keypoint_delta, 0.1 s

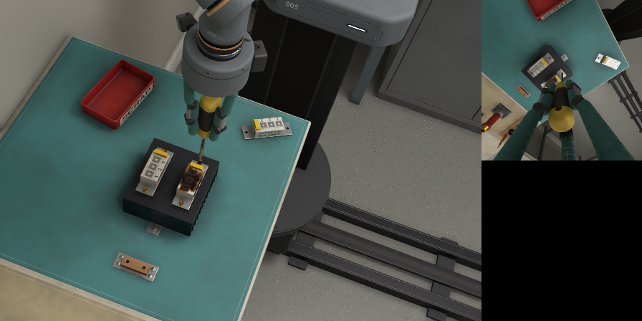R 63 877 641, 0 100 1, 25 -1 97, 28. Base. Camera 1915, 11 83 55, 99 -14 0

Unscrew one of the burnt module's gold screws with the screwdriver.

R501502500522500509481500494
